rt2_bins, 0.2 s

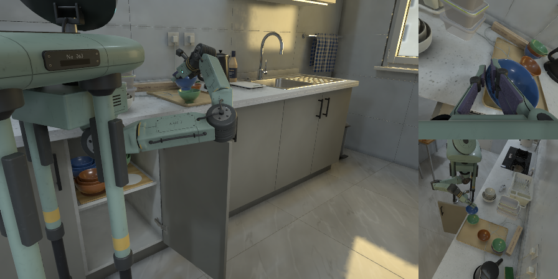R 753 62 968, 40 79 -48, 90 -25 35, 9. Base. Camera -392 -631 1150, 86 39 -34, 42 -91 2

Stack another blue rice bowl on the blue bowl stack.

0 93 122 122 125 126 135 254 128 128 128
